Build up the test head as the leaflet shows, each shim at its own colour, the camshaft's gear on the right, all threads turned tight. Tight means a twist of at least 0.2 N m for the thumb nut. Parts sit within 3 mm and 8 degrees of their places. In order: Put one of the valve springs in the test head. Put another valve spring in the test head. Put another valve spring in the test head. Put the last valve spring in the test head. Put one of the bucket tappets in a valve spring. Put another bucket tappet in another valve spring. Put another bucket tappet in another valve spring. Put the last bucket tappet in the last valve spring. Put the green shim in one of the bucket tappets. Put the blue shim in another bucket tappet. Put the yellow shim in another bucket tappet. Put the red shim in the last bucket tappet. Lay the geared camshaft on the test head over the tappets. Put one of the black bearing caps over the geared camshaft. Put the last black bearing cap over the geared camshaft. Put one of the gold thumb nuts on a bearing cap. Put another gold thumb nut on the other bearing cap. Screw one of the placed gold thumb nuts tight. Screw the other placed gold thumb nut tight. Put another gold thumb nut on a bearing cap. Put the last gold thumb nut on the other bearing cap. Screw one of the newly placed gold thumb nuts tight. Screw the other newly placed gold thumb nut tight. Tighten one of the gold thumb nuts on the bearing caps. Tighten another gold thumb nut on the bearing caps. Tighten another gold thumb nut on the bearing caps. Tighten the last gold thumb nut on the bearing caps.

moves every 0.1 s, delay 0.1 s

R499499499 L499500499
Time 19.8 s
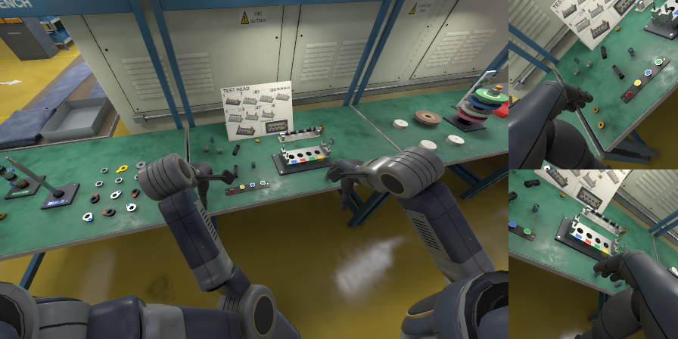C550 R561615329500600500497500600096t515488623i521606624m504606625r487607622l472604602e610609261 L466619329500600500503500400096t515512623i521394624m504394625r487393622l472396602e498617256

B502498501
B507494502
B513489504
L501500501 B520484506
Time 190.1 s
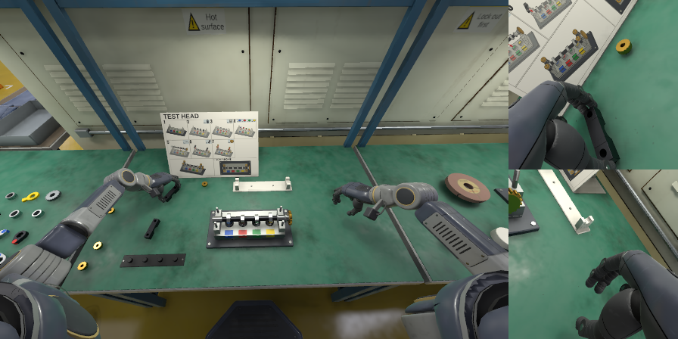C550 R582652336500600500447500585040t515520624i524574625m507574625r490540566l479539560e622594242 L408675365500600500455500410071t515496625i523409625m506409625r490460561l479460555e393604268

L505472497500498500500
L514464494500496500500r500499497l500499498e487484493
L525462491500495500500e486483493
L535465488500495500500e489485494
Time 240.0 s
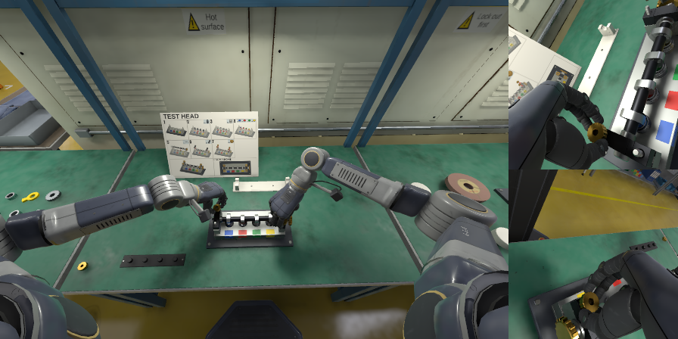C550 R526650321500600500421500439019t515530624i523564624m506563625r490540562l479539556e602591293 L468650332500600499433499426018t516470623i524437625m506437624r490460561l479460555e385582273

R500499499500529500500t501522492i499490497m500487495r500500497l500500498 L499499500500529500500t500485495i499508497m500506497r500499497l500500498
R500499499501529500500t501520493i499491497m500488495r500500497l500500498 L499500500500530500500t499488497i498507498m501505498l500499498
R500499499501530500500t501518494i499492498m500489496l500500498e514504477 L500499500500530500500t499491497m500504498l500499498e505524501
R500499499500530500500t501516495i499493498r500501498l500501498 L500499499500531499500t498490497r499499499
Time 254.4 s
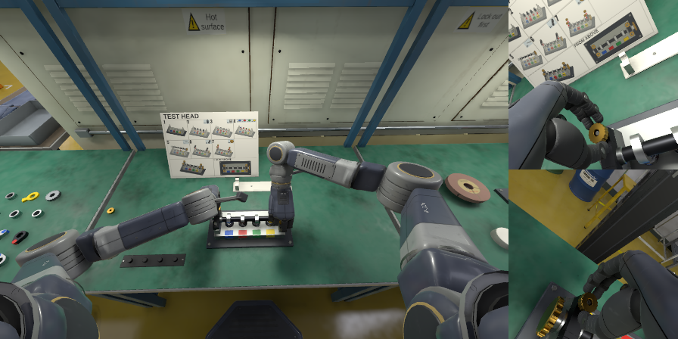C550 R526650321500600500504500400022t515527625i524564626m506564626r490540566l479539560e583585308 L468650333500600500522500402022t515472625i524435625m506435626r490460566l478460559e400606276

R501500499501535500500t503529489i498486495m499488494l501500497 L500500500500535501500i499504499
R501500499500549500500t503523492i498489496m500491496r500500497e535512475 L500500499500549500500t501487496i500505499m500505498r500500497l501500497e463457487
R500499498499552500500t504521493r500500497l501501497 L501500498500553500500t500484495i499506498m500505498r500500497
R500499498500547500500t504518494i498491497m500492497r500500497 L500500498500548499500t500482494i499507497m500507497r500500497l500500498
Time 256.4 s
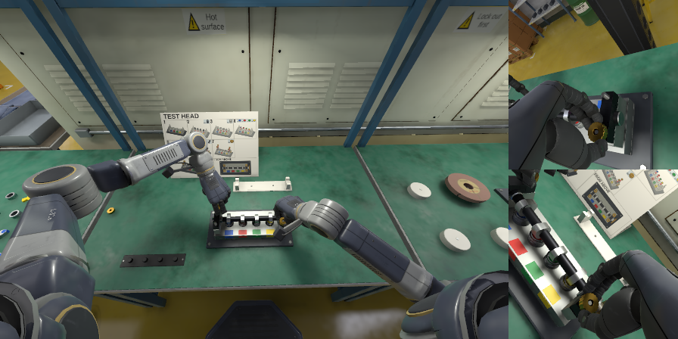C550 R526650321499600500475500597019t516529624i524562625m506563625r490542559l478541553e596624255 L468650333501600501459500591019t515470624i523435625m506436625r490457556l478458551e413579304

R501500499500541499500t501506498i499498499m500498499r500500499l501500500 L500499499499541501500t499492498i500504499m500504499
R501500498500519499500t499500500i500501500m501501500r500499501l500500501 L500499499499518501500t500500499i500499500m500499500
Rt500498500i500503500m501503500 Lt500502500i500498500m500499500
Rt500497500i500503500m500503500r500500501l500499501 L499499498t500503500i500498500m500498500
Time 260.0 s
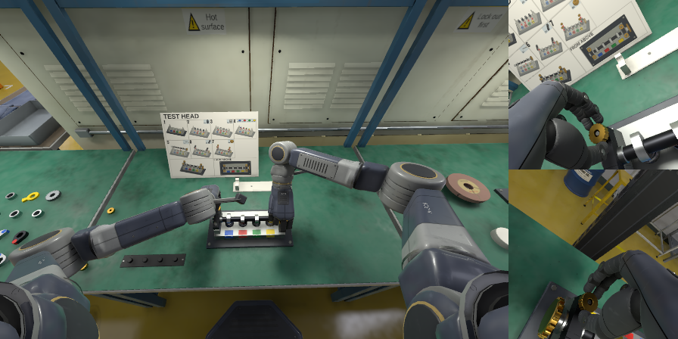C550 R526650321500600500484500401019t515530624i523564624m506564624r490540564l479540558e588587306 L468650333500600500502500400022t516473624i524436625m506436625r490460566l479461559e396601274

R500499498500551500500t504528488r500500497l500500497 L500500498500552500500t502475492i498511496m500511495r500500497l500500498
R500499498500548501500t502523492i499489497m500489496r500500497e534512468 L500500498500549500500t503465485i497517493m499516492e477440506
R500499499500539501500t501520493i499491497m500490496r500500497l501500498 L500499499500539499500t502470487i498516494m499515493r500500497l501500497
R500499499500530500500r500500497l501501498 L500498499500530499500t501472489m500515494r500500497
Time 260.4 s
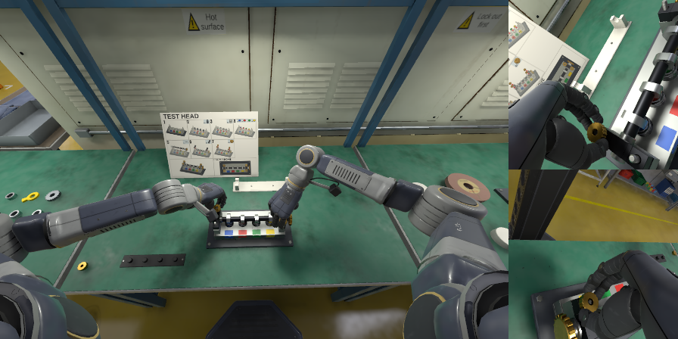C550 R526650321500600500429500430018t515530624i524563625m506564625r490540561l479540555e599591296 L468651332499600499442499418017t517469623i523437625m505437624r491460563l479461558e386584274

R499499499500526500500t501514496i499495499m500494498l500501498 L500498500500527499500t500475490i498514495m501514494l501499498
R499499499500526500500t501511497i499497499m500495498r500501497l500500498e515505480 L499499500500526499500t499481493i498511497m501511496r500500497l500500498
R500499499501527500500t501511497l500500498 L499498500500526500500t498488497i498506499m500507498l500500498e502506502
R500499499501528500500t501509498i499497499m500496499l500501498 L500499500500528500500t497490497i498505499m500506498r499500497l500500498
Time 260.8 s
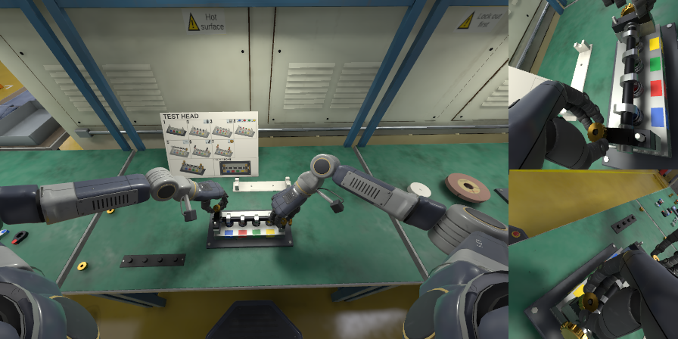C550 R526650321500600500405500469020t515530624i524564625m506564625r490541558l479540552e608594284 L467650333499600500412499452018t517470624i524437625m506437625r491460560l479461554e386569280

R499499499500529500500t501510497i499496499m500495498r499501499 L500499500500530499500t497491497l500499498
R500500499500531500500t501512497i499495499m500494498e512502478 L500499500500532499500t497492498i499505499m500505499r500499498l500499498e509521507
R500500499500536500500t501513497i499494499m500493498r499501499 L500499499500537500500t497493499i499504499m500504499
R500500499500541500500t501514497r500501499l500501500 L500499499500542500500t497491498i499505499m500505498r500499499l500499499e522513524
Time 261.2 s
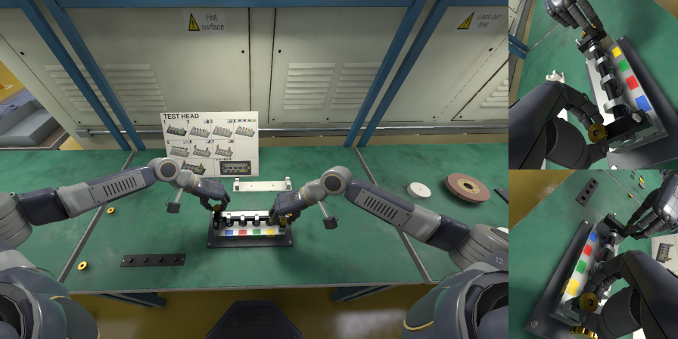C550 R526650321501600500400501509020t514529624i523564625m506564625r490542557l478541551e613595277 L468650333500600500400500490019t517471624i524437626m506437626r490459557l479460552e388577281

R500500499500544500500e501518475 L500499499500545500500t497492498r499499499l500499499
R500500499500545500500 L500499499500546500500t497494498i499504499m500504498
R500500499500547500500t502511497i500496499m500494498r500501500 L500499500500547500500t497496499i500502499m500503499r500498500e536497534
R500500500500550500500t503509497i500497499m500495498 L500499499499550501500t496497499r500499501l500500501
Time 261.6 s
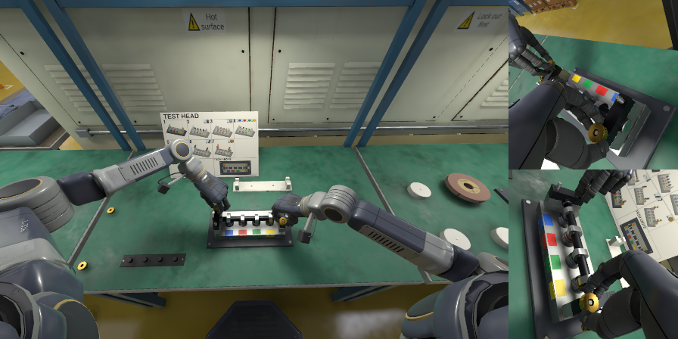C550 R526650320500600500432500574019t513529624i524563625m507564625r490543556l478542551e611607263 L468650333501600501421500561020t516471624i524436626m506437625r490458556l478459551e402580296

R501500500500553499500t503507498i500498499m500496498 L499499499500552501500t496496499i499503499e544492533
R501500500500555499500t503505499i499499500m499497499r500500501l501499501 L499500499500554501500t497494498i499504499m500504498
R500500500500550499500t501504499m500498499 L500499499500550501500t499495499i499503500m500503499e541491523
R501500499500530499500t500502500i500499500m500499500r500499500l500501500 L500499499499530501500t500499500i500501500m500501500
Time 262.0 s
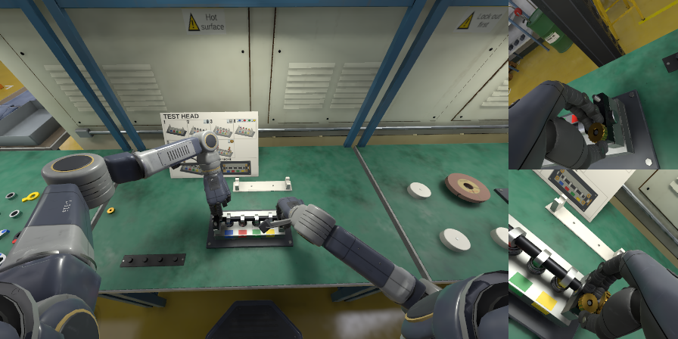C550 R526650321499600500495500600021t515528625i524564625m506564625r490543557l478542552e595623258 L468651333501600501477500597020t515471624i524436625m506436625r490458557l478459552e415578305

Rt499500500i501501500m500501500r500500499l500501499 Lt500501500i500499500m500499500
Rt500499500i501503500m500503500 L499499499500502501500t500503500i500498499m500498500
R501501499500496499500t500498500i500504500m500504500 L499499499500496501500t500504500i500497500m500497500
R500501499500476499500t500496500i500505500m500505500l500500501 L500500498500476501500t500505500i500495500m500495500
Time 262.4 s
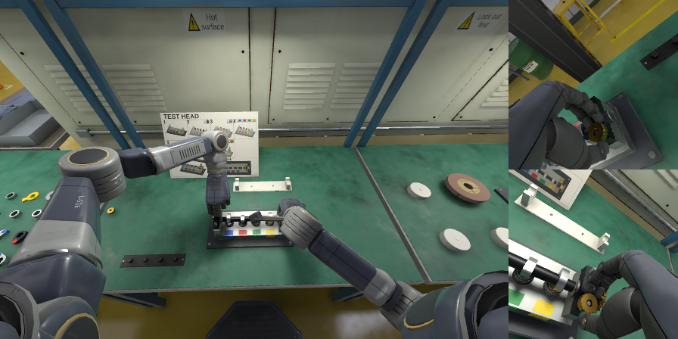C550 R526650321500600500510500600026t514526625i524566625m507567625r490543556l478542551e587628258 L468650333500600500492500600026t516474624i524433625m506434626r490458557l478459552e421576308

R500500499500455499500m500504500r500499504l500498503 L500500498500456500500t500503500r500500502l501502503e467508482
R501500498499447500500t501498500l501497504 L499500498500447500500r500503504l500501503
R500500497499447500500r500497504l500499503 L499499499500447500500r500503504l501501505e458506471
R500499497500450501500t501500500r500499505l500500502 L499499499500450500500r500502504l501501504
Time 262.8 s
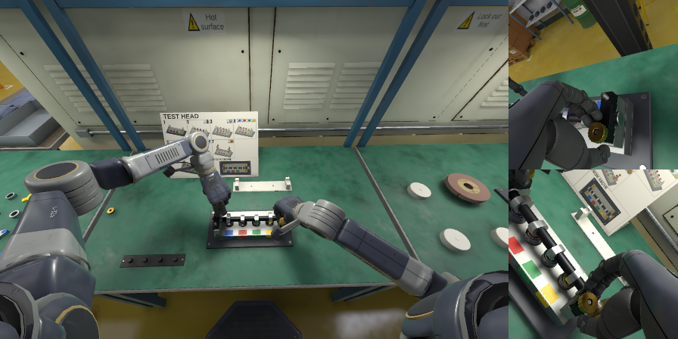C550 R526651321502600500442501581032t515523625i524570625m507571625r490541560l478540555e608611262 L468650333499600500428500570032t516477624i524430626m506430626r490460561l478460556e405579298

R500499499500452501500i499501500r500499505l500500502e527449527 L499499499500453500500e465504468
R500498500500454501500r500501503 L500499498501455499500r500500502l500500502
R500498501500455501500r500500502l500500502 L500499498501456499500i499500500r500500502e473496470
R500498501500457501500e493486528 L500499499500457499500t499500500l500500501
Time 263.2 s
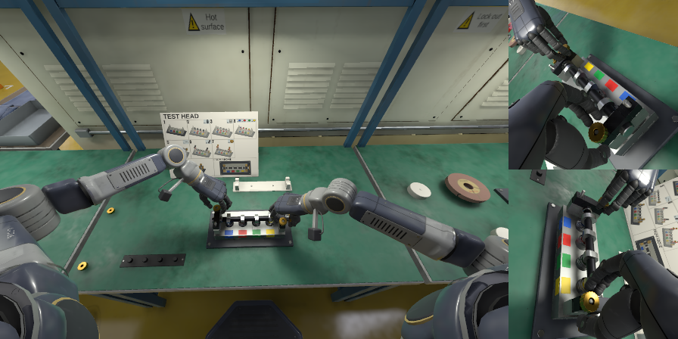C550 R526651320501600500403501526033t515523625i523570625m507571625r490541565l478540557e616592274 L468650333500600500400500508033t516477624i524429626m506430626r490461564l478461559e391580284

R499498500500463501500l500500502 L500500500500463500500r500499501
R499499499500469501500l501499502 L500500499500469500500r500499501e491474495
R500499499500471501500 L500499499500471500500
R500500499500472500500 L500499499500472500500
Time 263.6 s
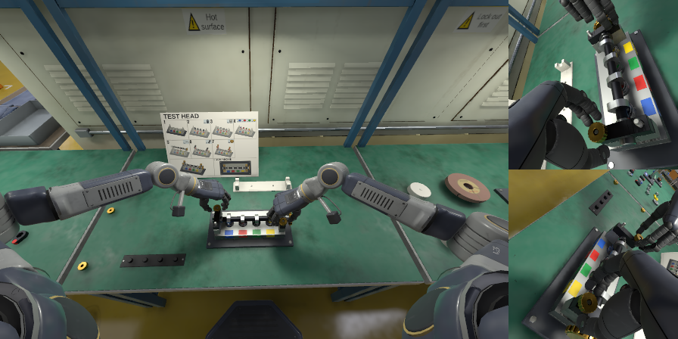C550 R526650321500600500403500476033t515523625i523571625m507571625r490540566l479539559e611592283 L467651333499600500409499459033t515477624i523429626m506430626r490460566l478461559e387569281

R500500499500474500500e490500514 L502499498500474499500e501483504
R500499499500476500500e485494522 L502499498500476499500e497510494
R500500499500476499500 L501500499500476500500
R500500499500476499500 L499500500500475500500
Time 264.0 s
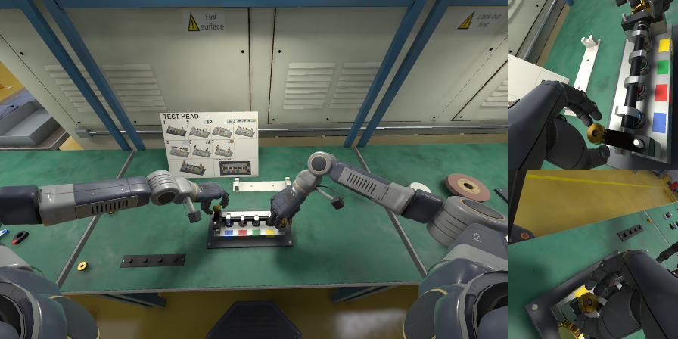C550 R526650321500600500419500442033t515523625i523571625m507571625r490540566l479539559e604590292 L468650332500600499429499429033t515477624i523429626m506430626r490460566l478461559e386570279

R500500499500469500500e477492525 L500499500500468500500
R500500499500458500500 L500499500500457501500
R500500499500449499500e461485534 L500499501501449501500
R500500499500446500500 L500499501501445501500
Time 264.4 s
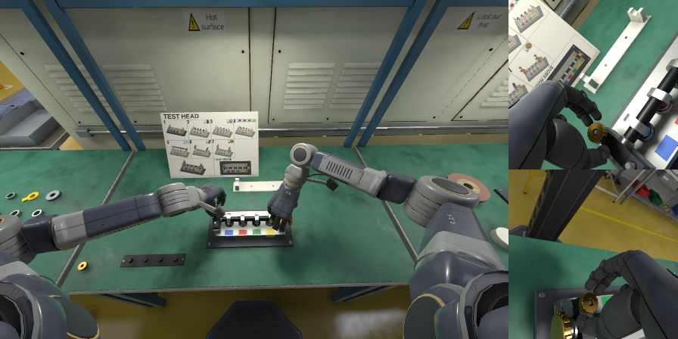C550 R526650321500600500466500406033t515523625i523571625m507571625r490540566l479539559e592586304 L468650333500600499482499402033t515477624i523429626m506430626r490460566l478461559e390593275

R500499500500458500500t500506500i500495500m500495500 L500499499501456501500t500495500i500506500m500506500
R500499499500479500500 L500500498500478501500
Rt500506500i500495500m500495500 L500500498500494501500t500495500i500506500m500506500
Rt500505498m500498499 Lt501500500i500501500m500501499
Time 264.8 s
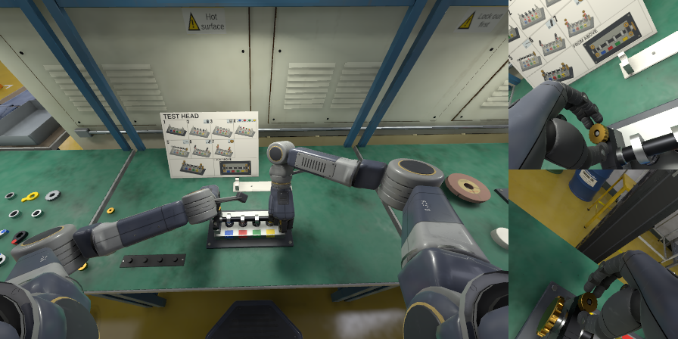C550 R526650320500600500505500400024t515527625i523566625m507566625r490540566l479539559e583583309 L468650333500600500522500402024t515474624i523435626m506435626r490460566l478461559e399603278

R501500499500513500500t501518495i499493498m499493497r500500498l500500498e508500496 L501500499500513500500t501491498i500504499m500504498r500500499e489487498
R500500499500535500500t503527490i499488496m499489495r500500497 L501500499500536500500t502481494i499509497m500509496r500500497l501500497
R500500498500550500500t503525491l501500497e536512475 L500500499500550500500t502474491i498513496m500512495e464455487
R500499498501553500500i498488496m500489496r500500497 L500500498500554500500t501476492i498510497r500500497
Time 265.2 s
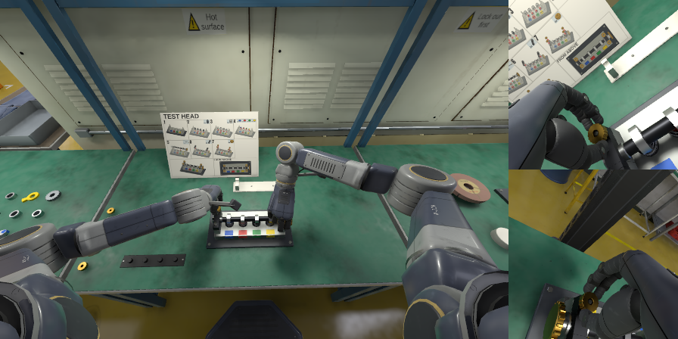C550 R526650321500600500462500408018t515530624i524564625m506564624r490540563l479539557e593586303 L468651333500600500479499402018t517471624i523438625m506438625r490460563l479461557e390592275

R500499498500547500500t503525491m500489496r500500497l501501498 L499499498500548500500i499511497m499511496r500500497l501500498
R499499499500536501500t503523492i498489497r500500497l500500498e525508474 L499499499500536499500t500479493i499510497m499511496l501500498e494443515
R499499499500527501500t503521493i499491497m499490497r500500497l500500498 L500499499500527499500t499483495i499509497m500509497r500500497l500500498
R500499499500524500500t503519494i499492498m499492497l500500498 L499499499500524499500t499487496i499507498m500507497l500500498
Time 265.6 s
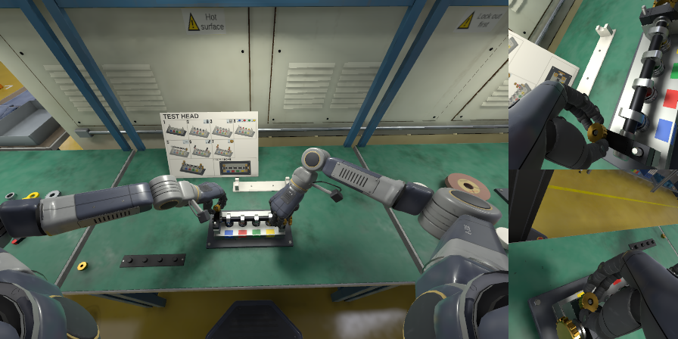C550 R526650321500600500420500440019t515530624i524564625m506564624r491540560l479540555e603589294 L468651332499600499432499427018t517470624i524438625m506437625r490460561l479461555e385574277

R500499499500523500500t502515495i499493498m500494498r500501497l500501498 L499499500500523500500t499491497i499504498m500505498r500499497l500500498e507480512
R499499499501525500500t502513496i499495498m500495498l500501498 L499500501500524500500t499493498i499503499m500505498l500499498e500514499
R499499499501527500500t502512497e515501480 L499499500500527500500r500499498e497541490
R499499499500528500500r499501499l500501499 L499499500500529499500t498490498i499505499r499499499l500499499e501549490
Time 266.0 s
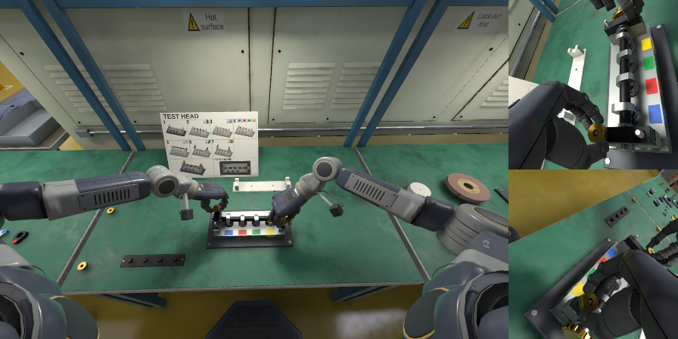C550 R526650321500600500402500478019t515530624i524564625m506564625r491541557l479541552e611591283 L468650333499600500408499460020t516471624i524437625m506437625r490459557l479460552e386571280

R500499499500529500500t502517495i498493498m500493497 L499499500500531499500t499484496i499508498m500508498l500499499
R500500499500535500500r499501499l500501499 L500499499500535500500t498485496m500508497r500499499
R500500499500541500500t502518494i498492498m500492497r500502499e506518470 L500500500500541500500t498487496i499507498r500499499l500499499
R500500499500543500500 L500500500500544500500t498491497i499505498m499506497r500499499
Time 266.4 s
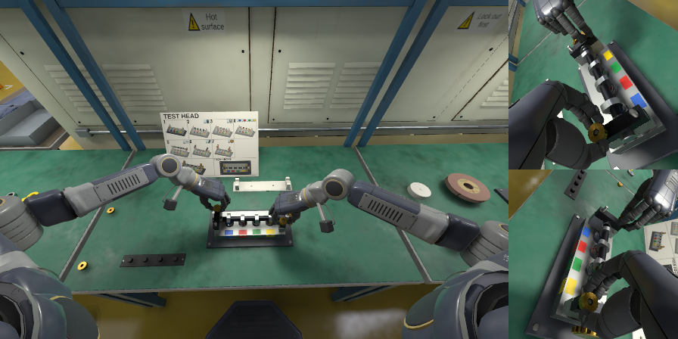C550 R526650321501600500402501521019t515530624i524564625m506564624r490542556l478542551e615591276 L468650333500600500400500503019t516470624i524437625m507437625r490458557l478459551e389581281

R500500499500544500500e492533472 L500499499500544500500t498493498i499504499m499505498r500499499
R500500499500544500500 L500499499500545500500t497493498i499503499m500504499
R500500499500548500500 L500499500500548500500t498490497i499505499m500506498e538492535
R500500500500551499500 L500500500500551501500t498489497e543487535
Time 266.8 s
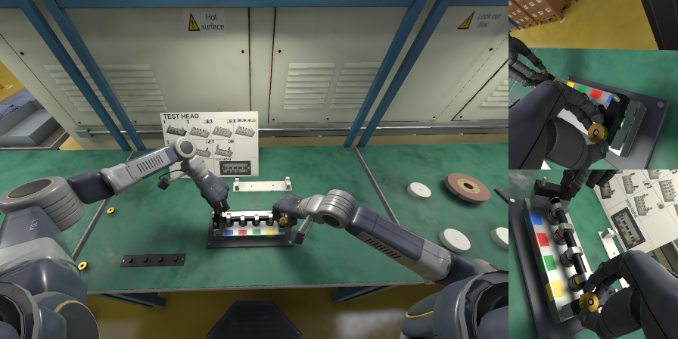C550 R526650320500600500443500582019t515530624i523564625m506564624r490543556l478542551e609611261 L468651333501600500430500571019t516471624i524437625m506437625r490457556l478458551e405581297

R500499500500554499500 L500499499500553501500e545485532
R500499501501554499500t502515496i499493498m500494498 L500499499500553501500t498491498i499505499m500506498
R501500500500537499500t501507498i500498499m500497499 L500499500500537501500t499496499i500502499m500502499
R501500499500515499500t500501500i500501500m500501500 Lt500501500i500499500m500499500
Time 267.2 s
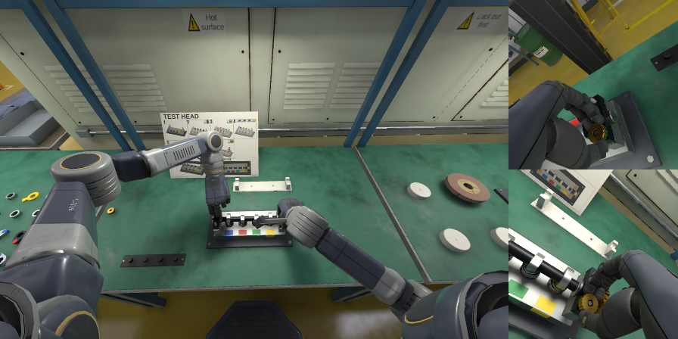C550 R526650321499600500510500600020t514528624i523563625m506563625r490543556l478542551e587628258 L468651333501600500492500600020t516471624i524437626m506436625r490457556l478458551e420577308

Rt501499500i500503500m500502500 L500499499500503501500t500502500i500498500m500498500
Rt501498500i500504500m500504500 Lt500503500i500497500m500497500
Rt501498499i500505500m500505500 Lt500504500i500496500m500496500
Rt501498499i500503500m500503500 Li500495500m500495500r500500503l500501503
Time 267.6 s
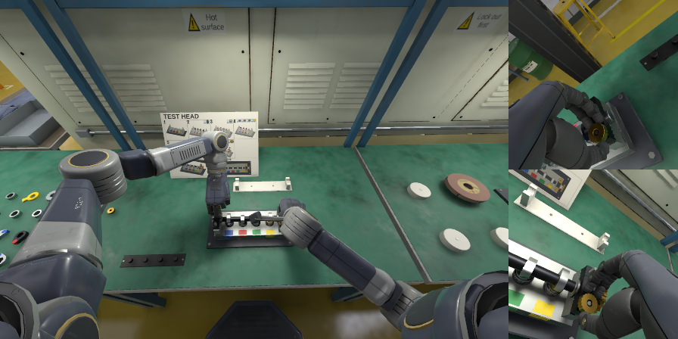C550 R526650321500600500512500599027t514525624i523568625m506568625r490543556l478542551e586629258 L468651333500600500494500600027t516475624i524433626m506433625r490457556l478458551e421577308

R500500498 Lt499502500m500497500r500501503
R500500498500496500500t500498500r500499502l500499501 L500500499500496500500r500502507l501502506
R500500499500479500500i500501500m500501500r500497503l501497503 L500500499500479500500r500501504l500501503e487501494
R500500499500461499500r500499505l500499504 L500500499500461500500i499500500r500500504l500500503
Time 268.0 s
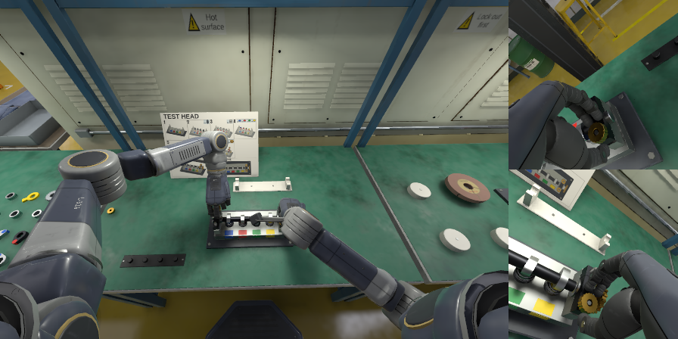C550 R526650321500600500499500600030t515524624i523569625m506569625r490542558l478540552e591626258 L468651333500600500481500598032t515476624i524430626m506430625r490459562l478460556e419577307

R501499498500452500500r500499504l500499503 L499499499500453500500r500500502l500500502e463507478
R500499498499450500500l500501504 L499499498500451500500r500500502
R500500498499451500500r500500502l501499504 L500499498500452500500r500500502l501500501e461507469
R500499499500452501500m500501501r500500502l501499504e530449525 L500499499501453499500l501500501e464504469
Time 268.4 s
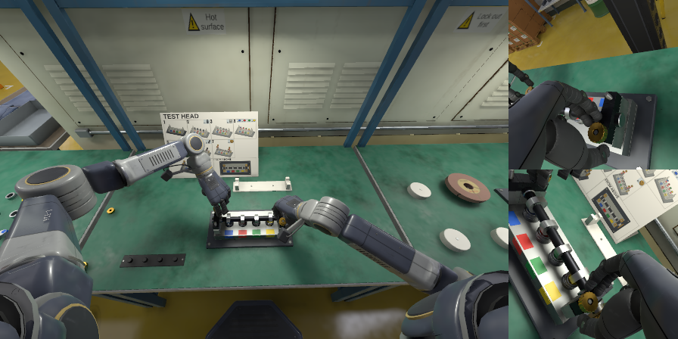C550 R526651320502600499433502574032t515523624i523570625m506570625r490541562l478540557e611607264 L468651333499600500421500562032t515477624i523430626m506430625r490459564l478460558e402581296

R501498500500454501500r500500502 L499499499501454499500r500501501
R500498500500455501500r500500502 L499500499500455500500r500501501e472498470
R499498500500455501500r500500502e496482528 L500500499500454500500l500501501
R500499501500454501500r500500502 L500499499500454500500
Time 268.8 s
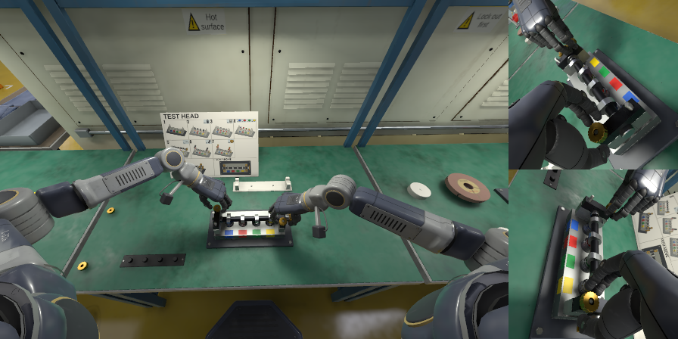C550 R526650321501600500401501516032t515523624i523570625m506571626r490541565l479539560e615592276 L468651333499600500400499497032t515477624i523430626m506430625r490460566l479461559e390579283

R499499499500458501500 L500499499500459499500e487472490
R499498499500466501500 L501499500501467499500
R500499499500472501500 L501499499500472500500e499478503
R501500499500474500500 L502499498500474500500e497501496
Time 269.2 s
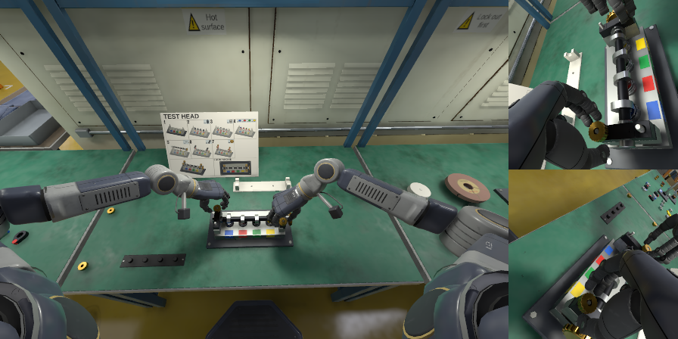C550 R526650321500600500407500463032t515523624i523570625m506571626r490541566l479539560e609591286 L468651333499600500415499448032t515477624i523430626m506430625r490460566l479461560e386568280

R500500499500473500500 L501499498500473499500e496521489
R499500499500471500500 L500499499500471499500
R500500499500471500500e479492524 L499499501500469500500
R500500499500466499500 L500500501501465501500
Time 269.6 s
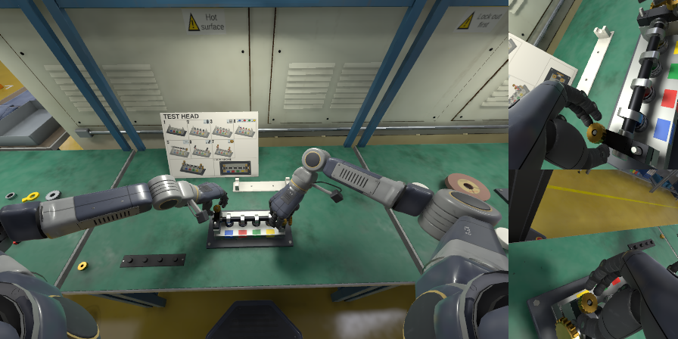C550 R526650321500600500431500428032t515523624i523570625m506571626r490541566l479539560e601589296 L468651332500600499444499417032t515477624i523430626m506430625r490460566l479461560e385581275

R501500499501458499500e468488530 L500500501501458501500
R500499499500464500500t500507501i500494501m500494500 L500499500501463500500t500496500i500506500m500505500
R500499499500481500500t500510501i500491501 L500499499500480500500
Rt500504500i500496500m500494499 L500499499500494501500t500496500i500506500m500505500
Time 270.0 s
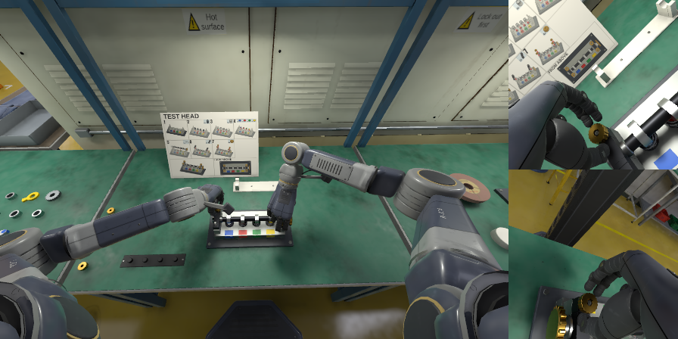C550 R526650320500600500470500405026t515526625i524567626m506568626r490541566l479539560e592586304 L468650333501600500486500401027t515475624i523433626m506432626r490460566l479461560e391596273

Rt500501499i500498499m500499499 Lt500496500i500505500m500506500
R501500499500512500500t502516495i499492497m500493497r500500499l500501499 L500500499500512501500t500493499i500504499m500503499
R501500499500532500500t503529489i498485495m499488495r500500497l500500497e523507482 L500501499500532500500t502479493i499511496m500509495r500500498l500499498e481464500
R500499499500541500500t504529489i498485495m499487495l501500497 L500501498500541500500t503467486i498516493m499514492r500500497l501500497
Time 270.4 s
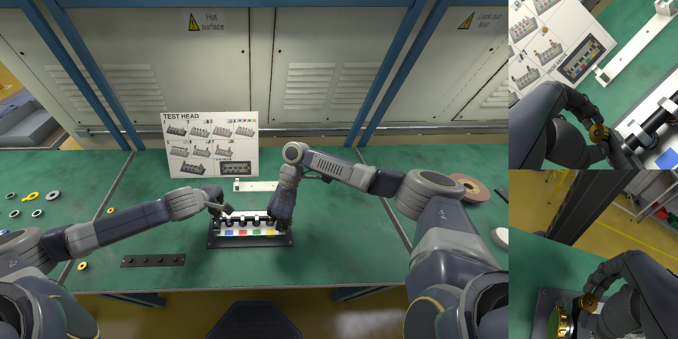C550 R526650321501600500452500413019t514530624i524564625m506564625r490541564l479539558e595587301 L468651333500600500467500405019t516472624i524437625m506438625r490460566l479461559e389591273

R500499499500537501500t504528489m499487495r500500497l501501497 L500499498500537500500t504463483i497518492m499515492l501499497
R500499499500532501500r500500497l501501497e522507476 L501499499500533499500t504464482i496519492m499516492r500500497l501499497
R500499499500530500500t506529488i497486495 L501499499500530499500t504465483r500500497
R499499499500527500500t508531486i497484494m500485493r500500497l500500498 L500499500500527500500r500500497l500500498e506468516
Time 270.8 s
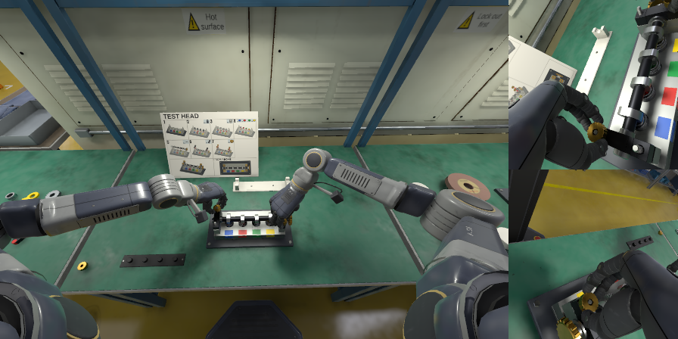C550 R526650321500600500415500448017t510531623i525563625m506563625r490541561l479540555e606590290 L468651332500600500425500434017t516470623i523437625m505438624r490460561l479460555e386569279

R500499499501525500500t510526490i497486495m500489495l500500498 L500499500500525500500m501515493r500500497l500500498
R500499498501525500500t511527489m500488495r500501497l500500498 L500499500500524500500t501467485m501514494l500500498e500520497
R500499498500527500500t512528489i496485495l500501498e514501481 L500499499500527499500t500468485i498519493m500513494r500499497l500499498
R500499499500534500500 L500499499500535499500t499469486i498518493m499512494l500499498
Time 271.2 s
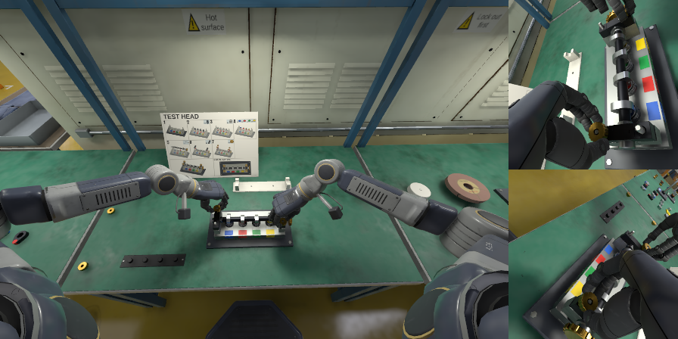C550 R526650321500600500401500484016t509532623i525562625m507563625r491541557l479540552e612591282 L468651333500600500406500466017t518470624i523436625m506439624r491460558l479460553e387573280

R500499499500540500500t514526490i496486495r499501499 L501499499500541500500t499471488i498517494m500512495e516524515
R500500498500544500500t515524491i497487495m499489495r499501499l500501499e508516469 L501499499500544500500t498472488m500511495r499499499l500499499
R500500498500545500500t517521493i497489496m499491496e500529468 L500499499500545500500
R500500498500546500500t519521493r500501499 L500499498500546500500t497473489i498517494m500511495r499499499e531501533
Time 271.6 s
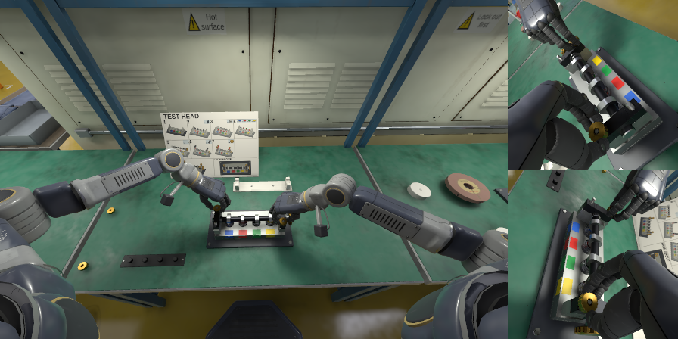C550 R526650321500600500410500544015t506532623i525562625m507563625r490542556l478542551e615597269 L468651333500600501404500528016t516469623i523435625m505439624r490459557l478458551e394580288

R500500498500547499500t520520493e480544473 L500499497499548500500t499474490m501509496r500498499
R499499495500549500500i497486495m499495498 L499499496500549500500t500474489i498519493
R496498493500550500500t509517495i498487497m500497500 L499499496500549500500t499474489
R495498494500550500500 L497499496500550501500m500506497e542493527
